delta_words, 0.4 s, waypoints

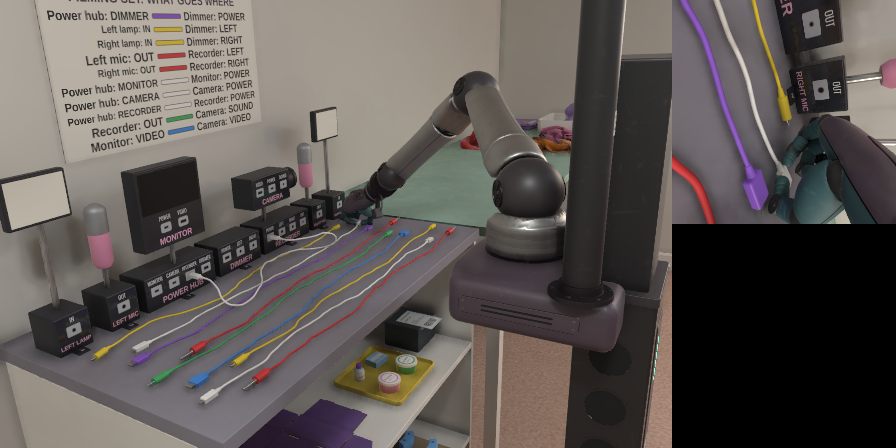R 42 518 1641, 12 82 57, -97 -3 25, 3, tips 17 33 107, 18 59 108, 6 43 75, -10 40 66, -22 39 60. Base. Camera 519, -1 30 95, 100 5 0

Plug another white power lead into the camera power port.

R right 1 down 3 tipaway 0 close 3t502513492i503488492m500500495r500500495l502500496 B500500500
